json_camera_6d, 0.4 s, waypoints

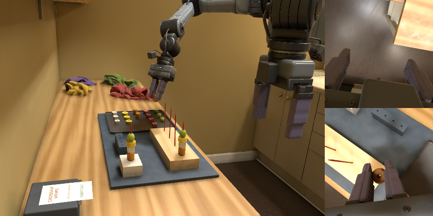R -28 -47 1095, -29 95 -16, -87 -19 46, 21. L 218 26 547, -4 95 30, -27 -30 92, 94. Base. Camera 471, 4 -95 -30
{"right": {"position": [-0.028, -0.047, 1.095], "rotation": [-0.410, -0.267, -0.872, -0.866, -0.185, 0.464], "gripper": 0.021}, "left": {"position": [0.218, 0.026, 0.547], "rotation": [-0.962, 0.041, -0.270, -0.270, -0.299, 0.915], "gripper": 0.094}, "base": [0.000, 0.000, 0.000]}

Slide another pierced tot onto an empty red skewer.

{"right": {"position": [0.001, -0.054, 1.056], "rotation": [-0.661, -0.345, -0.666, -0.613, -0.263, 0.745], "gripper": 0.021}, "left": {"position": [0.218, 0.026, 0.547], "rotation": [-0.962, 0.040, -0.270, -0.270, -0.298, 0.916], "gripper": 0.094}, "base": [0.000, 0.000, 0.000]}
